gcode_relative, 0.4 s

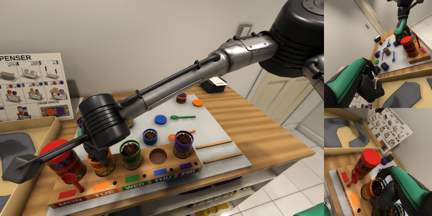R 375 90 110, 0 1 -100, 85 52 0, 54, tips 14 10 124, 24 80 126, 6 80 125, -10 43 56, -22 42 51. L 493 389 211, 8 -23 -97, -35 90 -24, 10, tips 18 -29 106, 18 -65 108, 6 -43 74, -10 -40 66, -21 -39 60. Base. Head -14 31. Camera 147 -22 438, 75 -21 -62, -24 -97 3

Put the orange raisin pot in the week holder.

T1 G91 G1 X5.4 Y-10.0 Z30.4 A0.0 B0.0 C0.5 S73.3
T1 M100 (thumb) 0.9 -7.7 0.7
T1 M100 (index) 0.1 9.6 0.1
T1 M100 (middle) 0.0 9.9 0.0
T1 M100 (ring) 0.2 -2.8 7.9
T1 M100 (little) 0.5 -2.3 6.6
T2 G91 G1 X0.0 Y0.0 Z0.0 A0.0 B0.0 C0.0 S9.9
